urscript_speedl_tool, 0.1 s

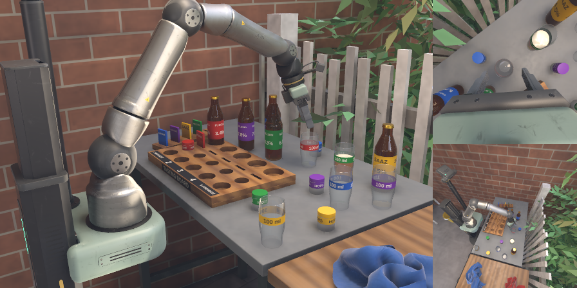R 269 370 1321, 34 94 0, 1 0 -100, 75. Base. Camera 522, -1 32 95, 100 3 0

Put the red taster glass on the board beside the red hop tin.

speedl(in_tool([0.017, 0.001, 0.037, 0.00, 0.02, 0.02]), a=5)
rq_move(82)
set_base([0.000, 0.000, 0.00])
